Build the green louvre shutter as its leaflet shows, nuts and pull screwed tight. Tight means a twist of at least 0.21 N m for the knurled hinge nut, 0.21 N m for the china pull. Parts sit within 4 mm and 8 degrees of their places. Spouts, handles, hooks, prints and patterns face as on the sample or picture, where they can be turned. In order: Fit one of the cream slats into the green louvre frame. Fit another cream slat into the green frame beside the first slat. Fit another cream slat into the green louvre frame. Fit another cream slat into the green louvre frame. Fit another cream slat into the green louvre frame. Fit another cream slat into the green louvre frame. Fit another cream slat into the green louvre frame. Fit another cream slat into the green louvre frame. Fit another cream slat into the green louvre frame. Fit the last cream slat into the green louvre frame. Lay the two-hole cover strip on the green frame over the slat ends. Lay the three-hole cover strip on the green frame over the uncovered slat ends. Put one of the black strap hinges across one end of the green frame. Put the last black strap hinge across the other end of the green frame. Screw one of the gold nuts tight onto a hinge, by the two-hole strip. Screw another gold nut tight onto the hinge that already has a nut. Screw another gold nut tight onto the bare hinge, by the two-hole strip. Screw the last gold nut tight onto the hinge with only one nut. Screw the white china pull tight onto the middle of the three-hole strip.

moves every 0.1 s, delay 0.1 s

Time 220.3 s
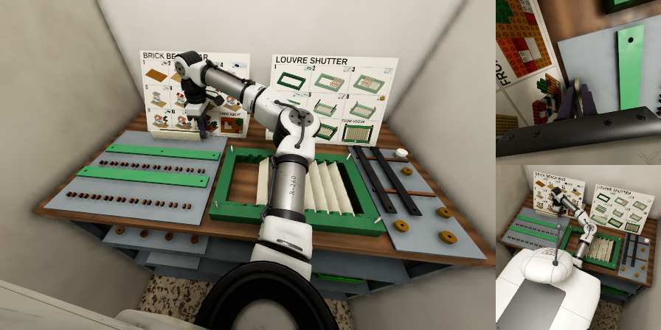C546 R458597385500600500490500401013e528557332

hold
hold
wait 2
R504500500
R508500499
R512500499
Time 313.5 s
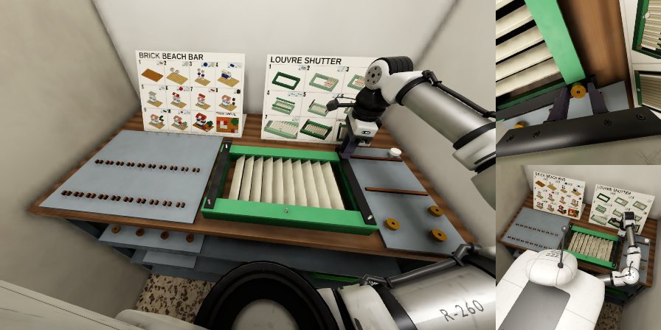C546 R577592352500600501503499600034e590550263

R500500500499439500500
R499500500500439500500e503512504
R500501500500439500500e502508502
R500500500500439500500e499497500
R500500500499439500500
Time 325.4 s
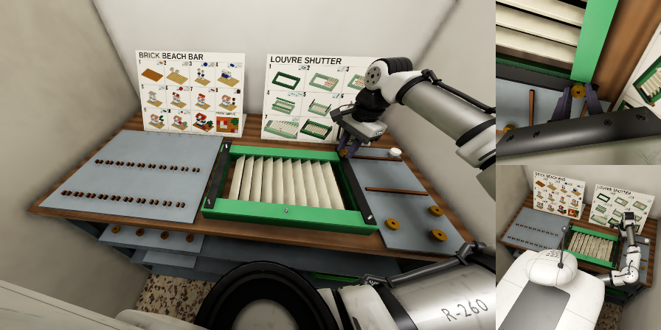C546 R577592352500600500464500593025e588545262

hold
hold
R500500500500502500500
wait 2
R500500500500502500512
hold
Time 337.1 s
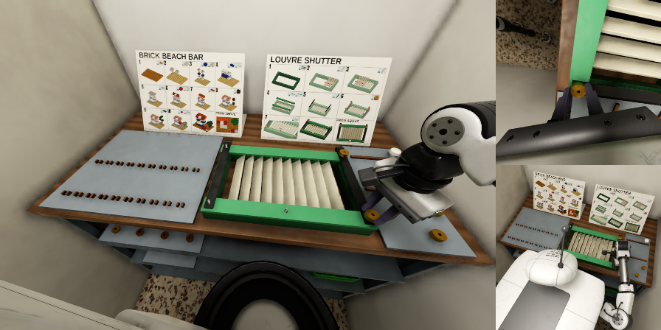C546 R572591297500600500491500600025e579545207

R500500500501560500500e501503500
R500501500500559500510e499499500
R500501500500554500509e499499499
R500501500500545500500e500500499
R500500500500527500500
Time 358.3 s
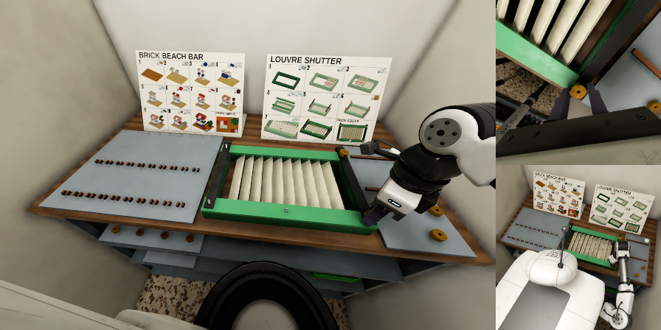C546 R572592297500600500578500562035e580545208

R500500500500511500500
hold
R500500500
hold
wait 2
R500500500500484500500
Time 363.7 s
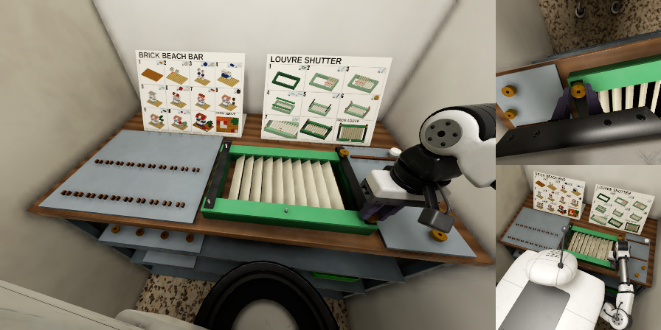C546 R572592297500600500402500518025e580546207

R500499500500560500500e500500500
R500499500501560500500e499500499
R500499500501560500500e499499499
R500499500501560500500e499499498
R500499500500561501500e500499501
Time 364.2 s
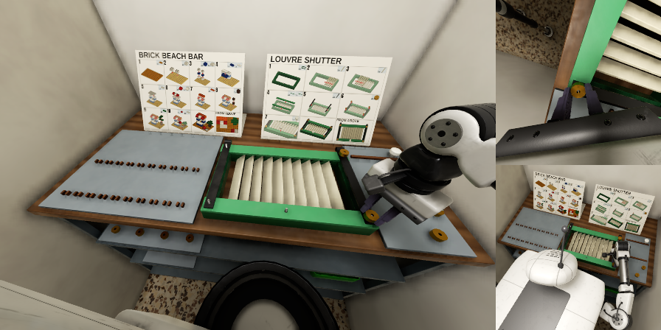C546 R572592297500600500474500597026e580546207

R500500500500481500500e500500500
hold
hold
hold
hold
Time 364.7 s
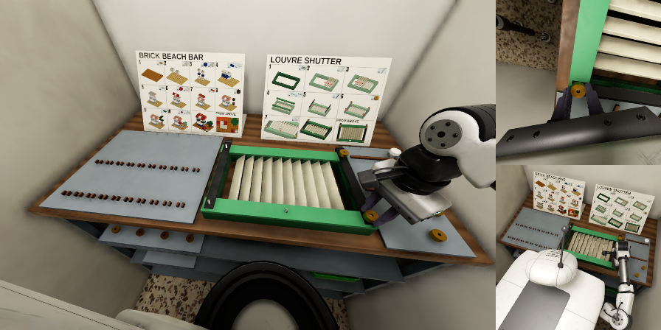C546 R572592297500600500468500595025e580546207

R500500500500504500500
R500500500500507500500
R500500500500506500500
hold
hold
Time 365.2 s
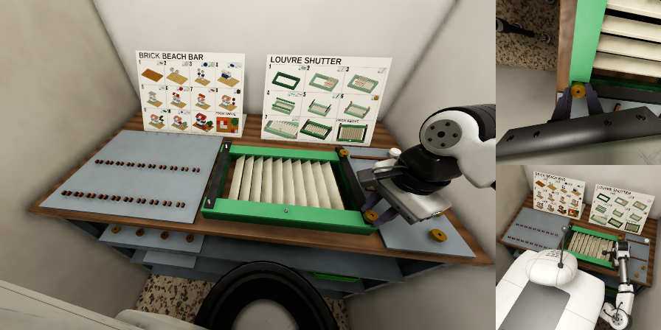C546 R572592297500600500473500596025e579545207

R500500500500502500512
hold
hold
hold
hold
hold
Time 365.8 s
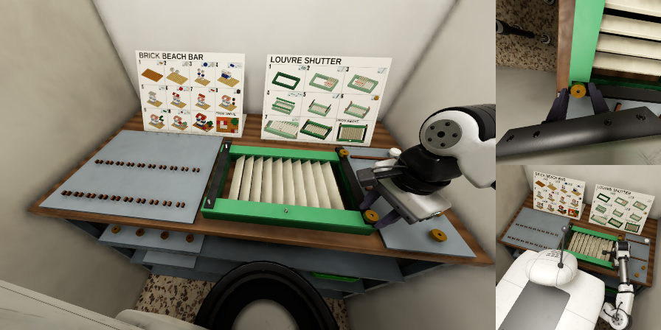C546 R572592297500600500475500597037e579545207

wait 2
R500494500
R502488500500499500500e503504502
R511484498500493500500e505509502
R522484496500486500500
R531487494500476500500
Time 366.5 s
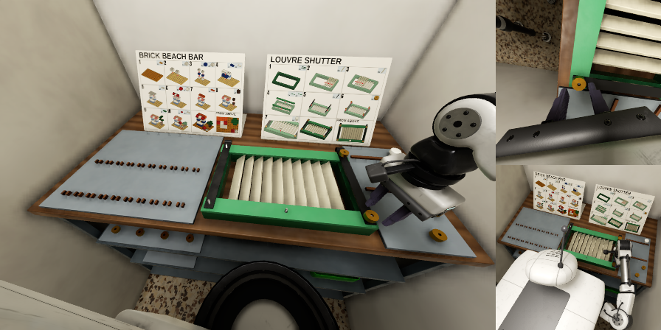C546 R575587297500600500469500595037e580546208

R536491494500467500500e506514501
R543496493499457500500e507517502
R549499491499452499500e507517503
R548503491499451500500e502505500
R544507492500455500500e493486496
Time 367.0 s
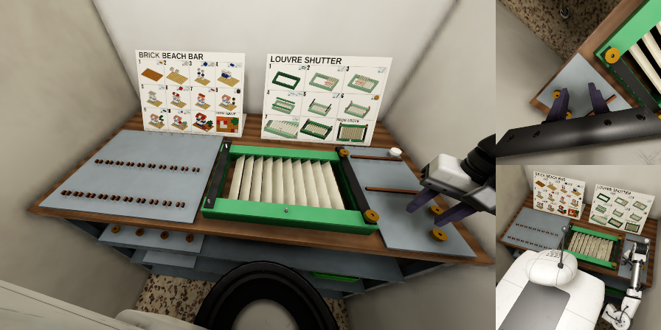C546 R595584293500600500417500555037e583554208

R537509493500463499500e492483496
R531511494500471499500e498497499
R523512497500481499500e503506501
R516511498500490499500
R508506499
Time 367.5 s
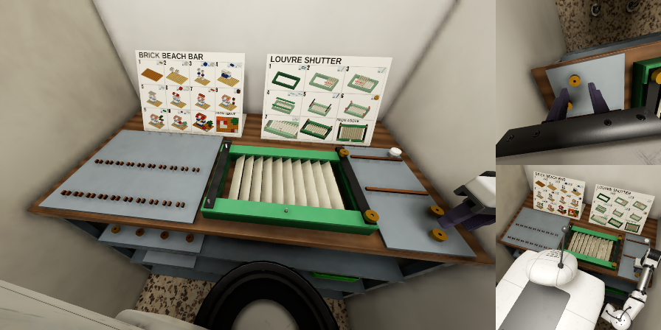C546 R611589291499600500400499506037e582552208

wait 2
R500500500
hold
R500504500
R500510500
R500518500
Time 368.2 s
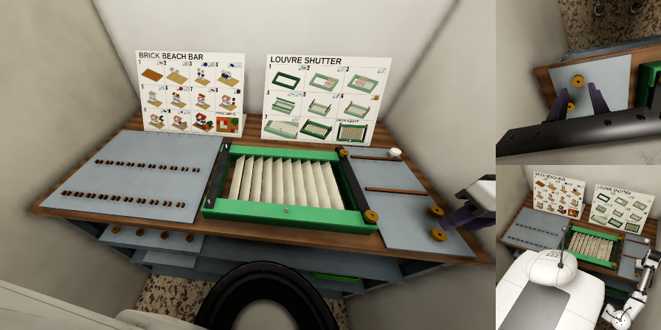C546 R613591291500600500400500505037e583554207

R500523500
R500523500
R500518501e501507498
R500511500e500504498
R500505500e500501500
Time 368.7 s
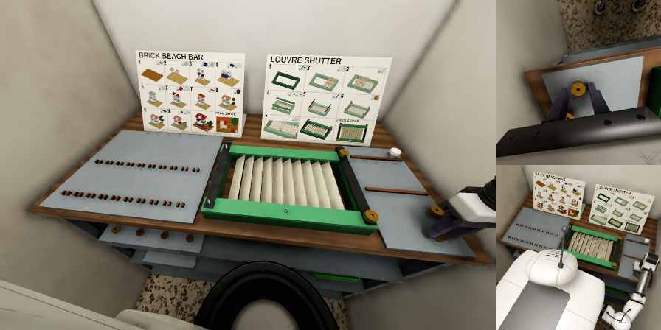C546 R613601291500600500400500505037e584559206

Re500502499
hold
hold
R500500500500500500478
hold
hold
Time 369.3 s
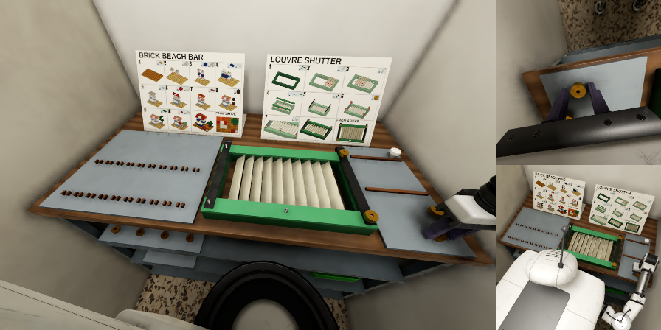C546 R613602291500600500400500505037e584560206

hold
hold
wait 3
R500494500
R500486500500499500500
R499473501500497500500e498486504
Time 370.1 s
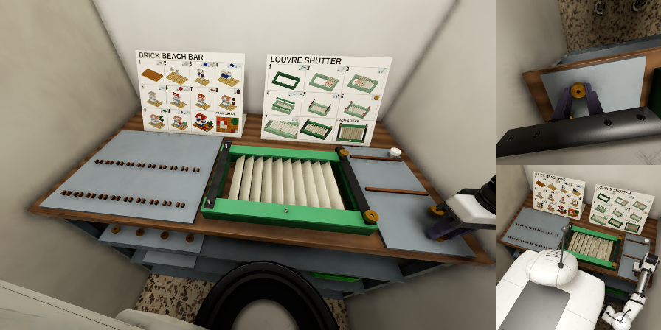C546 R613599291500600500400500504025e584559206

R496465502500494500500e498483506
R487465507500488500500e499484508
R477473512500482500500e501488510
R469484516500474500500e502492510
R464493519500467501500e499487508
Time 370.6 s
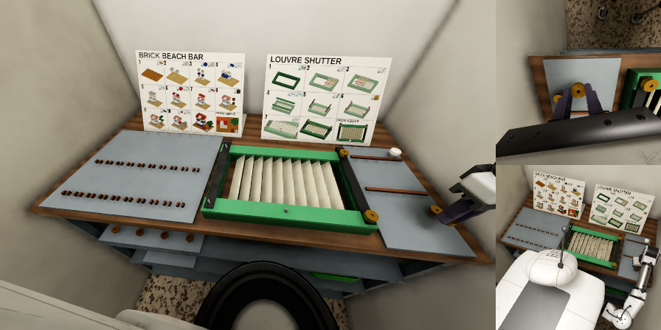C546 R605585295501600500402501479025e584552210

R458498522500460501500e502491511
R454500524500455500500e507500517
R451500525500451500500e513510523
R451500526500450500500e509499525
R450500526500450501500e507493527
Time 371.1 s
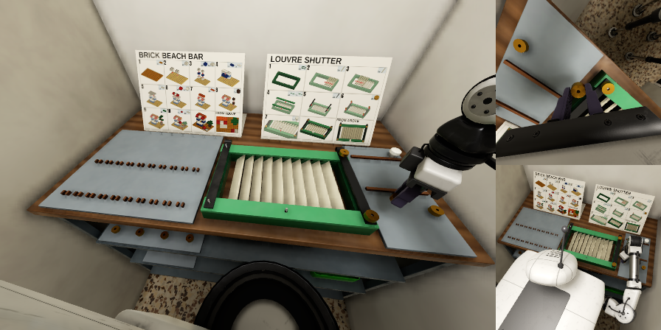C546 R584584305500600500439500421025e586551216

R450500526500450501500e508496532
R450500526500449501500e511504540
R451500526500450500500e512509545
R451500526500450500500e508504547
R451500526500450500500e501492545
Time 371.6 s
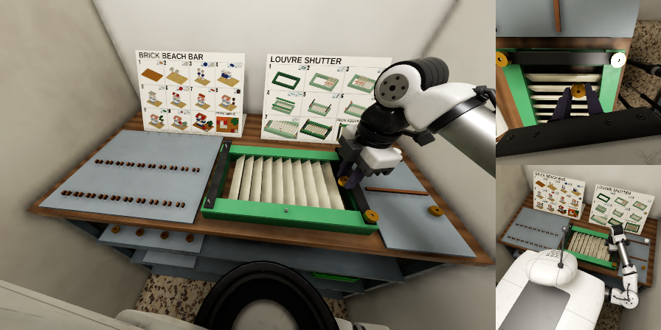C546 R556585319500600500531500405025e591551239

R450500526500450500500e498491548
R450500526500450500500e498500554
R450500526500450501500e497508559
R451500526500450501500e492509560
R450500526500450500500e487504558
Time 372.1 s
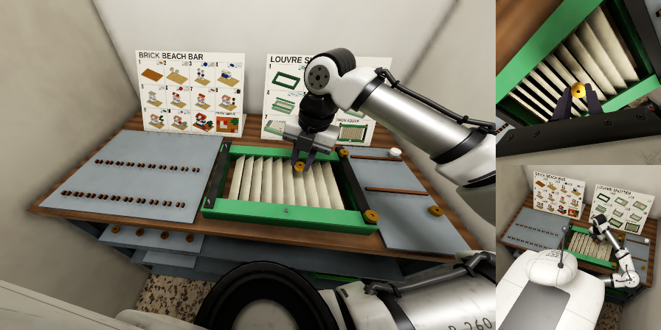C546 R533585331500600499590499456025e590550261

R451500526500450500500e481493551
R451499526501450500500e478494550
R452500525501452501500e476502551
R453501525500457501500e474507551
R455501524500463500500e471505547
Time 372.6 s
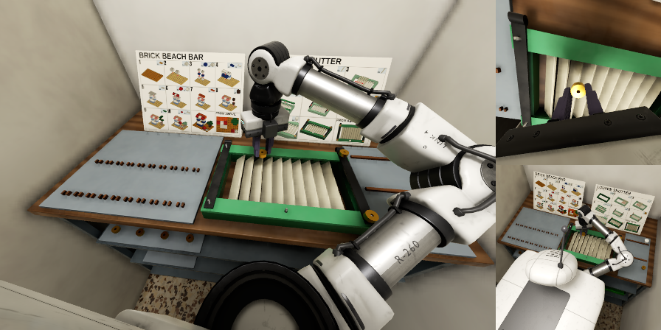C546 R508585343500600500592500539025e580550289

R457501522501472500500e470503541
R460503520501481500500e471501534
R470503516500490500500e478500524
R481503510e486500514
R492502505
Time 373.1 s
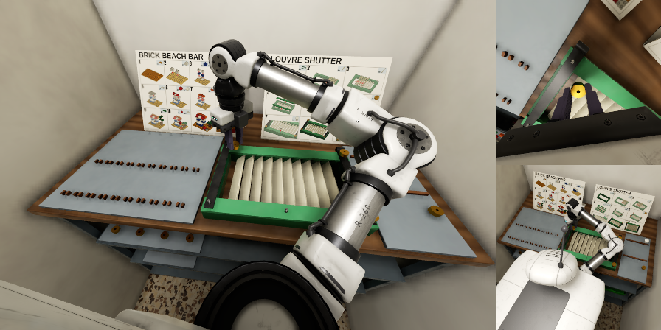C546 R489586353501600500571500570025e566551308

hold
hold
hold
R497499504
R492500509
R488500514
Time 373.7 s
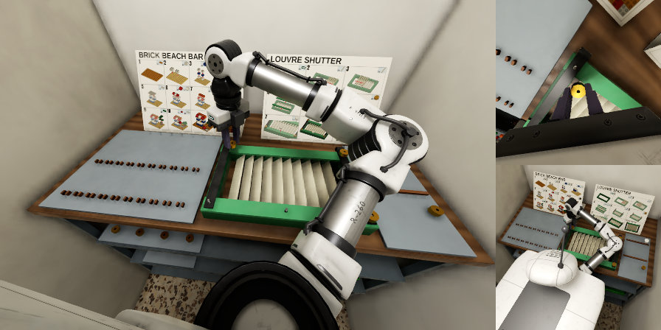C546 R487586355501600500571500570025e562551311

R486501515
R489503513
R493505509501500501500
R497507504e499500501
R499507501
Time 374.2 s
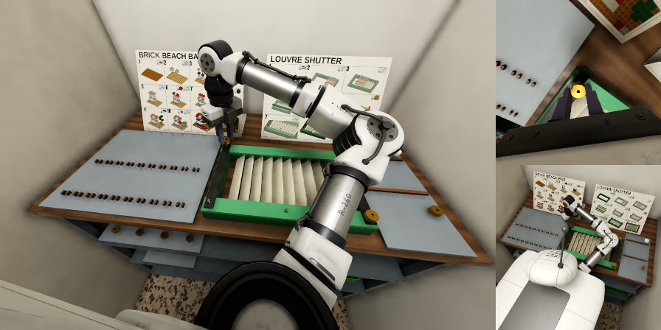C546 R482587361500600500571500570025e558551315

R500506500
R500506500
R500506499
R500505499
hold
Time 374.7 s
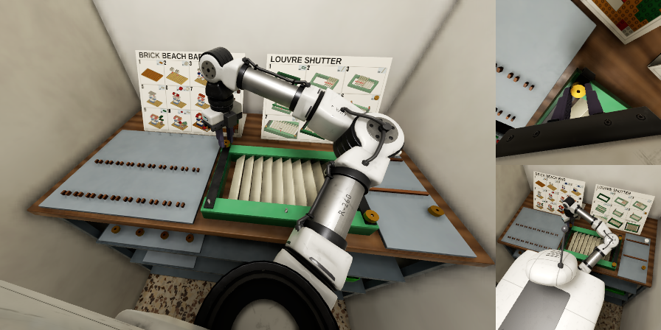C546 R482591361500600501571500570025e558552315

hold
R501501500499516500500
R501500500499534500500e499489496
R501500500500549500500
R501500500500556500500e499480492
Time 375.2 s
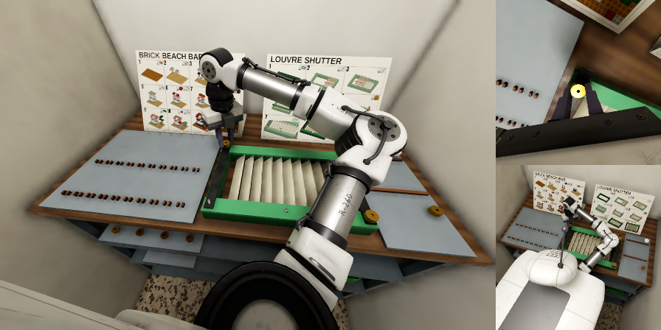C546 R482591361500600500593500538025e559550314

R501500500500560500500e498478491
R501500500500561500500e499490496
R501500500500562500500
R501500500500562500500e500502501
R501500500500561500500
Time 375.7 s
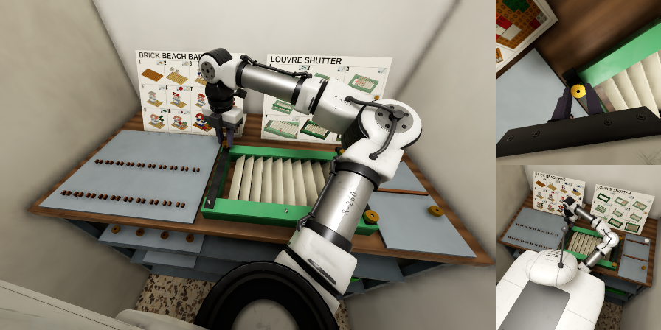C546 R482591361500600500585500447025e558545312

R501500500500561500500e500503502
R501500500500561500500
R501500500500561500500e501504501
R501500499500561500500
R501500499500561501500e501501499
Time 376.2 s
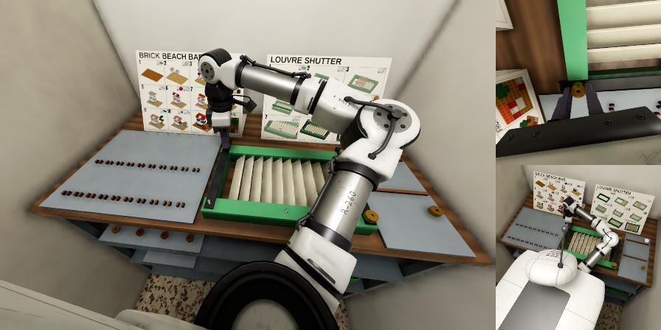C546 R482591361500600500495500400025e558545312

R501500499500561501500e500498499
R501500499500561500500e501502501
R501500499499561500500
R501500499499561500500e500502501
R501500499500561500500e501502500
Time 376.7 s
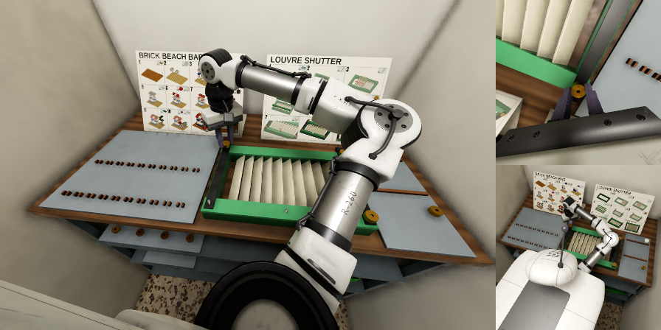C546 R482591361500600500406500465025e558545312

R501500499500561500500e501505501
R501500499500561500500
R501500499500561501500e500497498
R501500499500561501500e501501500
R501500499500561501500e501501500
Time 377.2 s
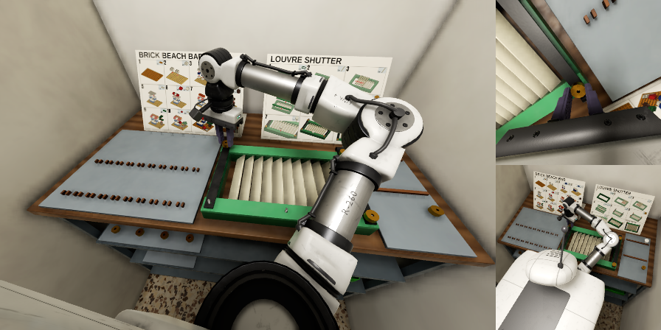C546 R482591361500600500424500565025e558544312

R501500499500561500500e501502501
R501501499500560500510
R501501499500554500509
R501500499500544500500e498485493
R501500499500527500500
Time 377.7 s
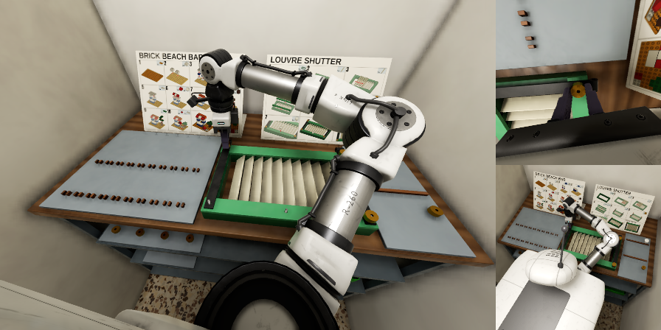C546 R482591361500600500509500600030e558542311

R500500500
hold
hold
hold
hold
R500500500500484500500
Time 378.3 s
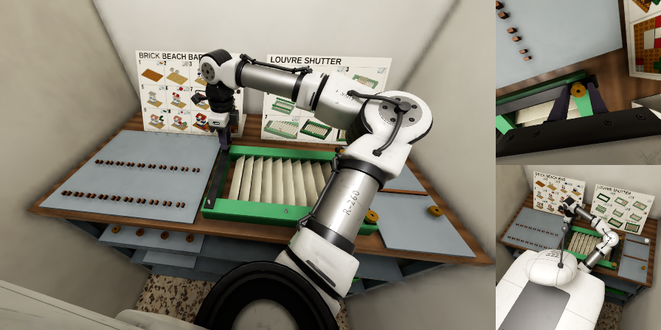C546 R482591361500600500519500598034e557541310

R500500500499466500500
R500500500499450500500e502517507
R500501500500443500500
R500500499500440500500
R500500500500439500500e501519508
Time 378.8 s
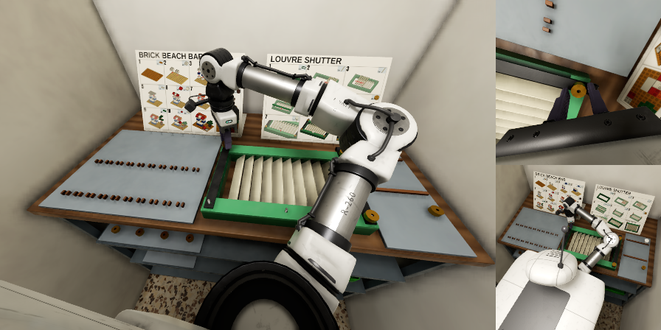C546 R482591360500600500441500581034e558549314

R500500500500439500500
R500500500500439499500e499510505
R500501500500439499500e499500501
R500500500500439499500e499500501
R500500500500438500500e500497499
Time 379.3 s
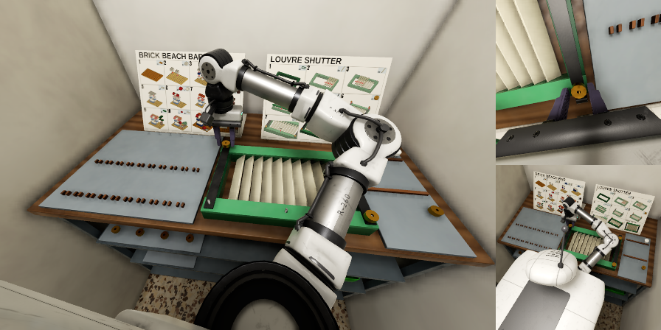C546 R482591361500600500401500488034e558554316

R500500500500438500500e500501500
R501500500500439500500e500500500
R500500500500439500500e500500500
R500500500500439500500e499501501
R500500500500439499500e500497499
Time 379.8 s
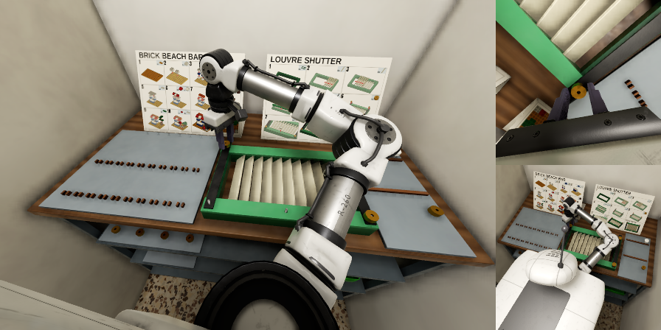C546 R482591361500600500463500407034e559554316

R500500500500438499500e499501501
R500500500500438500500e500499500
R500501500500439500500e500501500
R500500500500439500500e500500500
R500500500500439500500e500498499
